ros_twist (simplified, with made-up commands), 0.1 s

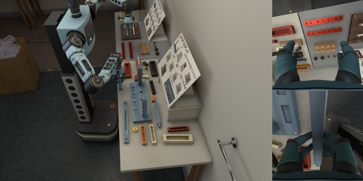R 307 -131 86, 2 1 -100, -98 -19 -3, 14, tips 19 -15 130, 19 15 130, -19 15 130, -19 -15 130. L 352 319 242, 0 -1 -100, 0 100 -1, 112, tips 19 66 131, 19 -66 131, -19 -66 131, -19 66 131. Base. Camera 547 -1252 1180, -7 68 -73, 100 6 -4

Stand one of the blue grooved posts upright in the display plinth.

right_twist: {linear: {x: -0.018, y: 0.032, z: 0.026}, angular: {x: -0.25, y: -0.64, z: 0.53}}
right_gripper: {position: 0.000}
right_thumb: {thumb_x: 0.000, thumb_y: 0.000, thumb_z: 0.000}
right_index: {index_x: 0.000, index_y: 0.000, index_z: 0.000}
right_middle: {middle_x: 0.000, middle_y: 0.000, middle_z: 0.000}
right_ring: {ring_x: 0.000, ring_y: 0.000, ring_z: 0.000}
left_twist: {linear: {x: 0.000, y: 0.000, z: 0.000}, angular: {x: 0.00, y: 0.00, z: 0.00}}
left_gripper: {position: 0.112}
left_thumb: {thumb_x: 0.000, thumb_y: 0.000, thumb_z: 0.000}
left_index: {index_x: 0.000, index_y: 0.000, index_z: 0.000}
left_middle: {middle_x: 0.000, middle_y: 0.000, middle_z: 0.000}
left_ring: {ring_x: 0.000, ring_y: 0.000, ring_z: 0.000}
cmd_vel: {linear: {x: 0.000, y: 0.000}, angular: {z: 0.00}}
